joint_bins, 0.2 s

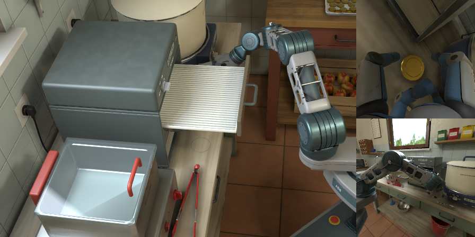R joints 41 71 52 75 -51 31 47, 212 -651 35, 56 -37 -74, -55 -84 0, 105, tips 0 -62 157, 62 0 157, 0 62 158, 24 0 99. Torso joints 566. Camera 1002 530 1326, -33 -61 -72, -82 56 -10

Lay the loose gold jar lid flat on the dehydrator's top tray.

121 131 136 121 131 126 129 167 128 128 128 128 128 128 128 128 128 128 128 128 128
